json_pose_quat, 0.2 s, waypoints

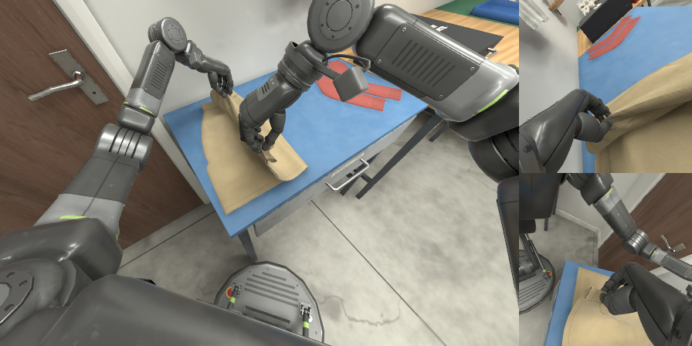R 383 86 329, 2 -3 -100, -40 91 -4, 0, tips 14 46 122, 16 59 126, 3 55 125, -13 50 122, -27 52 109. L 669 308 244, 2 -2 -100, -78 63 -3, 0, tips 17 -45 122, 22 -60 126, 4 -58 125, -12 -53 122, -27 -54 109. Base. Head 15 48. Camera 143 22 604, 53 17 -83, 26 -97 -4
{"right": {"position": [0.383, 0.086, 0.329], "rotation": [0.005, -0.206, 0.978, -0.019], "gripper": 0.000, "thumb": [0.014, 0.046, 0.122], "index": [0.016, 0.059, 0.126], "middle": [0.003, 0.055, 0.125], "ring": [-0.013, 0.050, 0.122], "little": [-0.027, 0.052, 0.109]}, "left": {"position": [0.669, 0.308, 0.244], "rotation": [0.005, -0.432, 0.902, -0.013], "gripper": 0.000, "thumb": [0.017, -0.045, 0.122], "index": [0.022, -0.060, 0.126], "middle": [0.004, -0.058, 0.125], "ring": [-0.012, -0.053, 0.122], "little": [-0.027, -0.054, 0.109]}, "base": [0.000, 0.000, 0.000], "head": [0.262, 0.838]}

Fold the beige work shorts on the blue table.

{"right": {"position": [0.376, 0.102, 0.312], "rotation": [0.005, -0.223, 0.974, -0.028], "thumb": [0.019, 0.070, 0.109], "index": [0.020, 0.038, 0.118], "middle": [0.004, 0.047, 0.121], "ring": [-0.013, 0.051, 0.121]}, "left": {"position": [0.672, 0.315, 0.240], "rotation": [0.012, -0.432, 0.902, -0.019], "thumb": [0.019, -0.069, 0.109], "index": [0.020, -0.040, 0.118], "middle": [0.004, -0.049, 0.121]}}
